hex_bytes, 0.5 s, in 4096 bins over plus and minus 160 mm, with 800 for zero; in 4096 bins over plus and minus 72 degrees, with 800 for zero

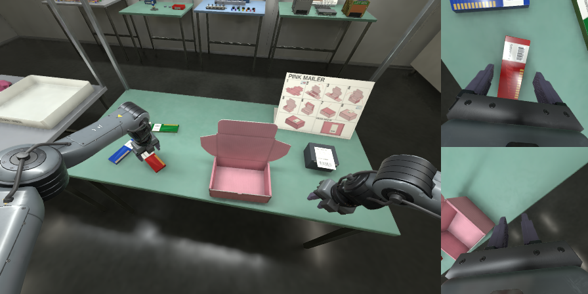R 333 567 208, -4 97 23, 74 19 -65, 30. L -345 649 472, -19 97 18, 70 1 72, 82. Base. Head 8 52. Camera 711, 0 79 61, 100 0 0

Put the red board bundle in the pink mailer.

800800800800800800AF67727EE9FE8037FD801709800800800800800
